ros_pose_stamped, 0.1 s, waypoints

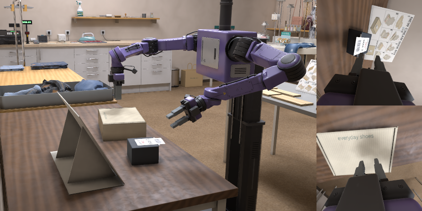R 593 -96 972, 0 0 -100, 2 -100 0, 30. L 466 352 957, 90 4 -44, 44 2 90, 35. Base. Camera 1002 1722 1379, -32 -92 -24, -95 32 2
right_pose: {position: {x: 0.5927, y: -0.0960, z: 0.9720}, orientation: {x: 1.000, y: 0.008, z: 0.002, w: 0.002}}
right_gripper: {position: 0.0305}
left_pose: {position: {x: 0.4661, y: 0.3517, z: 0.9567}, orientation: {x: 0.585, y: 0.614, z: 0.383, w: 0.366}}
left_gripper: {position: 0.0352}
base: {forward: 0.0000, left: 0.0000, turn_left: 0.000}

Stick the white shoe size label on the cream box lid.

right_pose: {position: {x: 0.5931, y: -0.0965, z: 0.9713}, orientation: {x: 1.000, y: 0.013, z: 0.001, w: 0.001}}
left_pose: {position: {x: 0.4659, y: 0.3519, z: 0.9567}, orientation: {x: 0.587, y: 0.611, z: 0.382, w: 0.369}}
base: {forward: -0.0006, left: 0.0000, turn_left: 0.002}
